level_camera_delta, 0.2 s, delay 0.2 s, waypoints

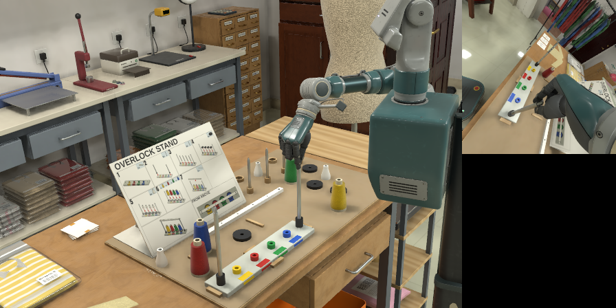R 158 697 1493, -1 100 0, -67 -1 -74, 0, tips 7 36 125, 19 53 126, 7 44 69, -10 41 62, -22 40 56. Base. Camera 941, -2 40 92, 100 6 0

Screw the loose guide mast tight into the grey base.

R498500501501500501500t515514495i501487494m500500499r500500499l501500499 B500500500
